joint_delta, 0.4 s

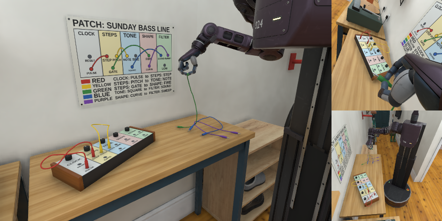R joints -57 34 67 136 82 -71 -4, 217 -377 296, 0 17 -99, 100 0 0, 0, tips 16 29 90, 16 46 92, 6 38 53, -9 36 47, -18 35 43. Torso joints 812. Base. Camera 365 401 378, -7 -96 -28, -100 8 -2

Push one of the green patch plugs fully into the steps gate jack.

R481601556534534482520500t501505497i501495497m500500500r500500500l500500500 T499 B500500500
